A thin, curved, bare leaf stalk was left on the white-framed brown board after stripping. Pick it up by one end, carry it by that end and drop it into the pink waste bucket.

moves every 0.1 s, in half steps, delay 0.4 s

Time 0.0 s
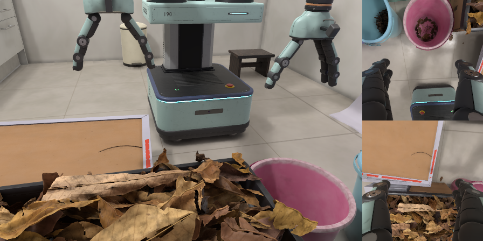C526 R458542418500600500598500521152t500408677i515590678m485590678e439421488 L583555424500600500402500479152t500592677i515409678m485409678e583438499

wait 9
R499500502 L502500501
R491508508500508500500t500504500i500497500m500497500 L505500504
R483516514500516500500t500507500i500493500m500493500 L512500508
R477524522500520500500t500510500i500490500m500490500 L519500512
R472532525500522500500t500510500i500490500m500490500 L523500515
R469542526500524500500t500509500i500490500m500490500 L527498516
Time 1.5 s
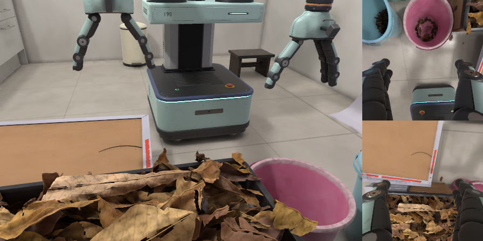C526 R457542418500600500598500521152t500408677i515590678m485590678e439421488 L583555424500600500402500479152t500592677i515409678m485409678e584438499

R471546527500524500500t500507500i500489500m500489500 L528498517
R474550526500524500500t500506499i500490499m500490499 L530500517
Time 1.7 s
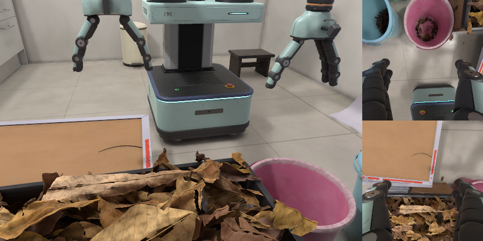C526 R455544420500600500599500514148t500414677i515585679m485585679e438421489 L584555425500600500402500479152t500592677i515409678m485409678e585437500

R474554524500526500500t500506499i500490499m500490499 L528500517
R477556522500526500500t500506500i500490500m500490500 L528500517
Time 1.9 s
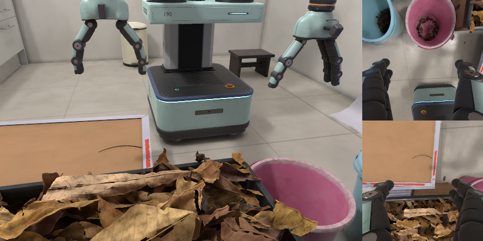C526 R452548423500600500600500505135t500420677i515578679m485578679e436422489 L587555426500600500402500479152t500592677i515409678m485409678e586435500

R477554520500524500500t500507500i500489500m500489500 L528500517
R480556517500524500500t500508500i500488500m500488500 L530500517
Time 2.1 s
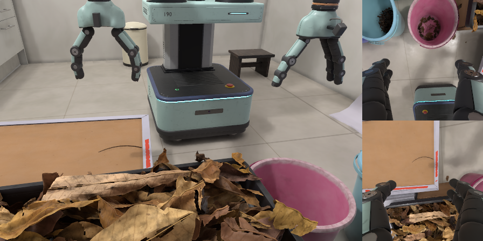C526 R449553425500600500600500496124t500425677i515572679m485572679e435423488 L590555428500600500402500479152t500592677i515409678m485409678e588434501

R481558515500526500500t500509500i500488500m500488500 L528500517
R483560516498526499500t500509500i500488499m500488499 L528500519
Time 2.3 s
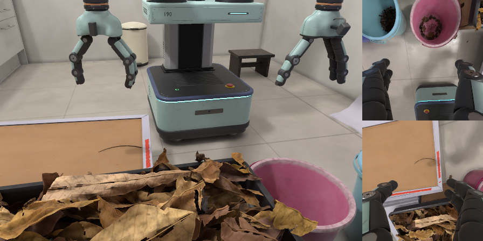C526 R446560428500600500599500486114t500429676i515565678m485565678e434426487 L593555430500600500402500479152t500592677i515409678m485409678e590432502

R485560514498524499500t500509500i500488493m500488493 L528498517
R488560513500524500500t500509500i500488488m500488488 L530498517
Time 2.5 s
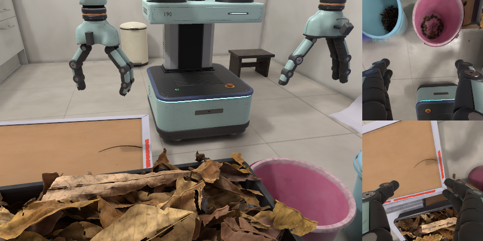C526 R444565430500600501597500478104t500432677i515559678m485559678e433429486 L596555432500600500402500479152t500592677i515409678m485409678e592431503

R488560511500524500500t500509500i500489485m500489485 L530500519
R488560511500526500500t500509497i500490488m500490488 L528500519
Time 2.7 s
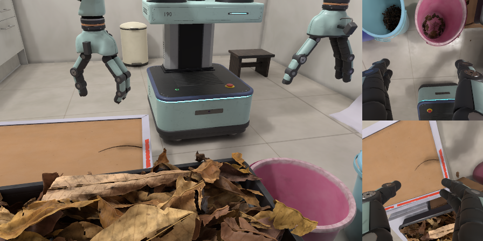C526 R442572432500600501595500468091t500438677i515552678m485552678e433433484 L599555434500600500402500479152t500592677i515409678m485409678e594430504

R489560509500526500500t500510492i500491493m500491493 L528500517
R490562507499524502500t500511488i500490498m500490498 L528500517
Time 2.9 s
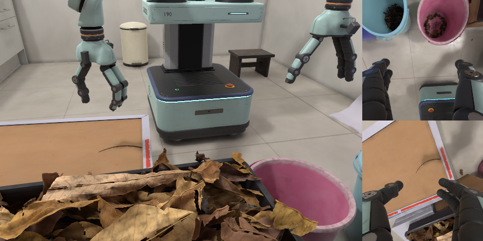C526 R441578433500600500591500460077t500443677i515543674m485543674e433437483 L602555435500600500402500479152t500592677i515409678m485409678e596429505

R491562508498524501500t500511485i500490500m500490500 L528500517
R494558505498524499500t500510489i500495500m500495500 L527500516
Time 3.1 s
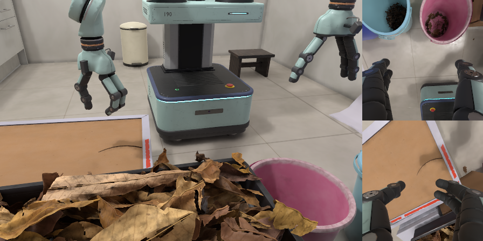C526 R439585434500600501587500451065t500449677i515536664m485536664e433442481 L605555438500600500402500479152t500592677i515409678m485409678e598428505

R494554507500524500500t500509494i500495500m500495500 L527500516
R496548505500522500500t500507499i500496500m500496500 L523500513
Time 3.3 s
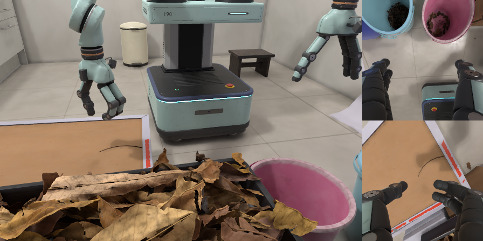C526 R438591435500600501582500443052t500456672i515531660m485531660e434447479 L609555439500600500402500479152t500592677i515409678m485409678e600427506

R499540504498520499500t500506500 L517500511
R496530501498516501500t500505500 L512500508
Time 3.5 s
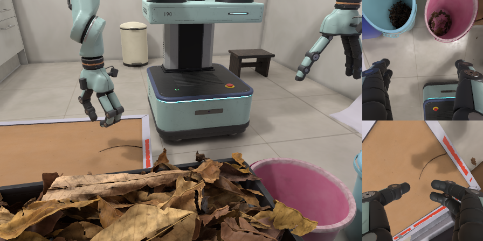C526 R437598436500600500577500436039t500463662i515525660m485525660e434452478 L611555441500600500402500479152t500592677i515409678m485409678e602426507

R498520501499514502500t500506500 L509498505
R502510501500508500500t500505500 L505498504
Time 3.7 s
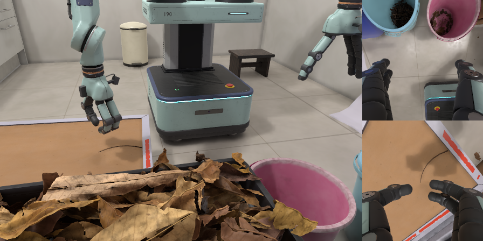C526 R437604437500600501571500429032t500468659i515523660m485523660e435456477 L614555443500600500402500479152t500592677i515409678m485409678e603426508

Rt500501499i500499499m500499499
Rt500503498i500497498m500497498 L500500500
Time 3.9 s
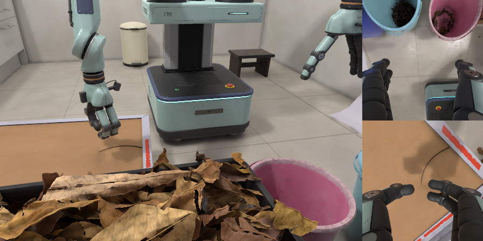C526 R436608437500600500565500424026t500472659i515520660m485520660e435459476 L616555444500600500402500479152t500592677i515409678m485409678e604425508

Rt500502500i500501500m500501500
R498502499i500501501m500501501
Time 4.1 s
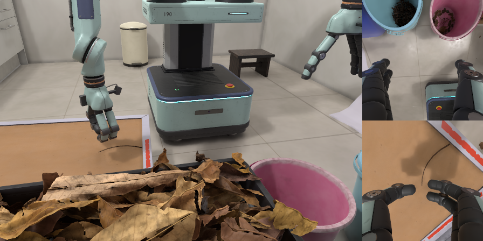C526 R436610437500600500562500422022t500475659i515520660m485520660e436460476 L617555444500600500402500479152t500592677i515409678m485409678e605425509

R497524497
R495548496
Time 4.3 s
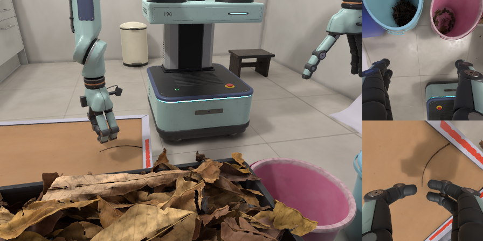C526 R436610437500600500562500421020t500476658i515519660m485519660e436461476 L617555444500600500402500479152t500592677i515409678m485409678e605425509

R496556499
R498548499
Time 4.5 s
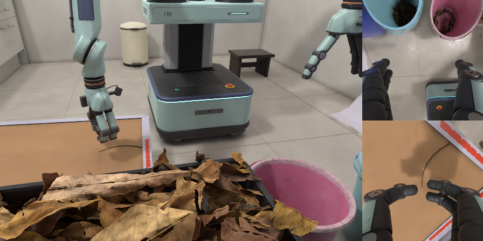C526 R436610437500600500562500421019t500478658i515520660m485520660e436461476 L617555444500600500402500479152t500592677i515409678m485409678e605425509

R500536500
R500524500
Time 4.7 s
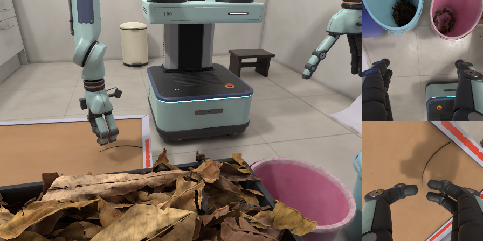C526 R436615436500600500562500421019t500478659i515520660m485520660e435466475 L617555444500600500402500479152t500592677i515409678m485409678e605425509

R500510500
hold
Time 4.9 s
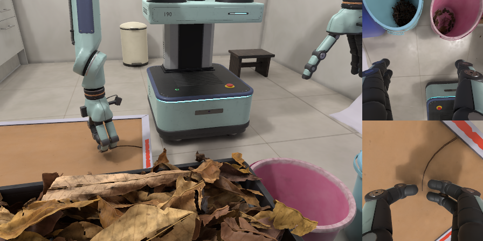C526 R435620436500600500562500421019t500479659i515520660m485520660e435471475 L617555444500600500402500479152t500592677i515409678m485409678e605425509

hold
Rt500503500i500497500m500497500
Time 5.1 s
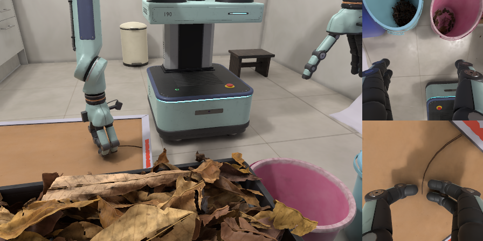C526 R436623436500600500562500421019t500479659i515520660m485520660e436474475 L617555444500600500402500479152t500592677i515409678m485409678e605425509

Rt500505500i500495500m500495500
R499504502
Rt500504500i500495500m500495500
